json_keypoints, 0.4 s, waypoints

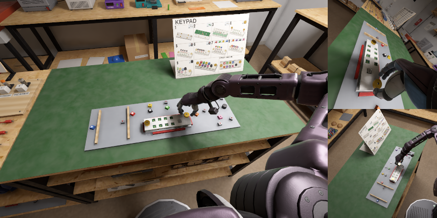R 420 -272 58, -1 0 -100, 71 71 -1, 30, tips 13 18 104, 20 61 105, 5 61 106, -9 34 55, -18 33 50. Base. Head -24 52. Camera 120 -34 553, 57 -25 -78, -40 -92 0
{"arm": {"points": [421.1, -271.2, 177.8, 402.3, -289.3, 58.0, 437.6, -254.0, 57.5], "thumb": [12.8, 18.1, 104.1], "index": [19.8, 60.6, 105.2], "middle": [5.3, 60.7, 105.5], "ring": [-8.6, 33.9, 55.4], "little": [-17.9, 33.1, 50.3]}, "base": [0.0, 0.0, 0.000], "head": [-0.412, 0.900]}

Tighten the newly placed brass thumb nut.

{"arm": {"points": [420.1, -270.1, 167.2, 414.4, -295.3, 47.3, 424.8, -245.7, 47.1], "thumb": [12.9, 17.5, 104.2], "index": [19.8, 60.8, 105.5], "middle": [5.3, 60.2, 105.4], "ring": [-8.6, 33.3, 54.9], "little": [-17.4, 33.1, 50.2]}, "head": [-0.410, 0.901]}
